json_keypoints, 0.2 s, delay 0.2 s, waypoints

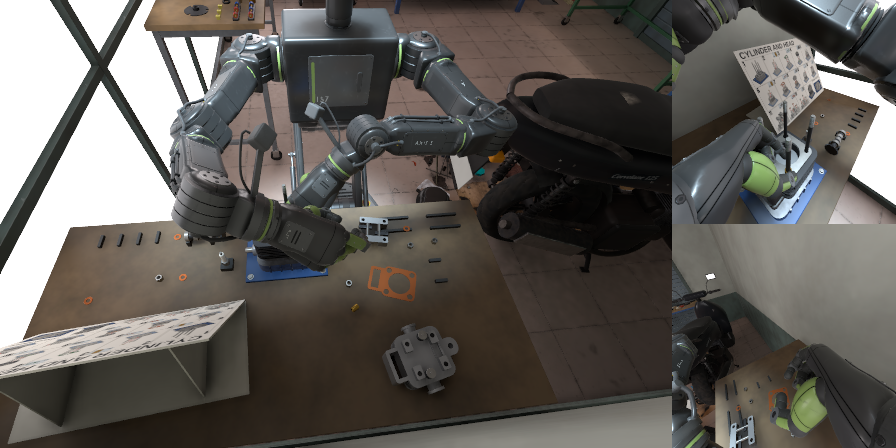R 585 -44 1073, -49 55 -67, 73 69 3, 12, tips 18 28 106, 17 66 108, 6 44 74, -10 40 66, -22 39 60. L 447 -149 960, -28 -50 -82, -87 50 -1, 10, tips 15 -29 125, 15 -64 125, 7 -44 74, -10 -40 66, -21 -39 59. Base. Camera 856 -108 1498, -55 9 -83, 11 99 3
{"right": {"points": [643.5, -109.8, 1154.3, 573.1, -54.4, 1072.9, 596.0, -32.7, 1074.0], "thumb": [17.6, 28.2, 106.1], "index": [17.4, 65.9, 107.9], "middle": [6.3, 43.6, 74.3], "ring": [-10.0, 40.4, 65.7], "little": [-21.6, 39.0, 59.7]}, "left": {"points": [480.3, -89.7, 1058.6, 434.0, -141.8, 959.8, 460.0, -156.7, 960.1], "thumb": [15.4, -29.0, 124.6], "index": [15.4, -64.2, 125.5], "middle": [6.6, -43.7, 73.8], "ring": [-9.7, -40.0, 65.7], "little": [-21.5, -38.7, 59.2]}, "base": [0.0, 0.0, 0.000]}

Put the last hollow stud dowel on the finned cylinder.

{"right": {"points": [642.5, -108.9, 1155.4, 573.0, -53.9, 1073.0, 595.9, -32.3, 1074.1], "thumb": [17.8, 28.6, 106.1], "index": [17.4, 65.8, 107.8], "middle": [6.3, 43.8, 74.0], "ring": [-10.0, 40.6, 64.8], "little": [-21.2, 39.1, 59.2]}, "left": {"points": [479.2, -90.0, 1117.6, 432.2, -141.7, 1018.8, 459.4, -157.3, 1019.0], "thumb": [15.6, -27.9, 124.6], "index": [15.3, -65.1, 125.5], "middle": [5.7, -43.2, 73.5], "ring": [-9.8, -40.0, 64.9], "little": [-21.3, -38.7, 59.3]}, "base": [0.3, -0.4, 0.000]}
